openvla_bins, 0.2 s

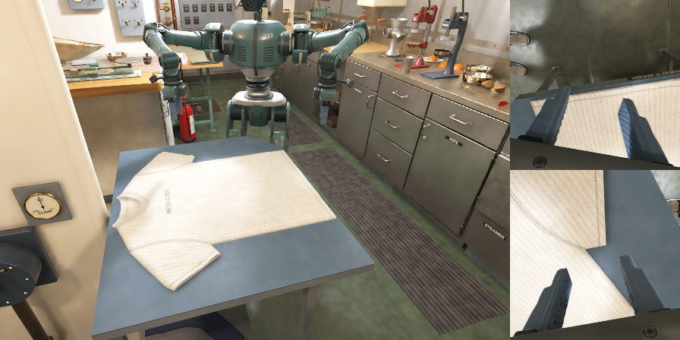R -314 -225 1253, 0 85 53, 11 -53 84, 50. L 260 -198 1191, 0 85 52, -11 52 -85, 50. Base. Camera 1490, 0 -85 -52

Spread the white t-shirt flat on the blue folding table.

128 128 128 128 128 128 117 128 128 128 128 128 128 117 129 122 130
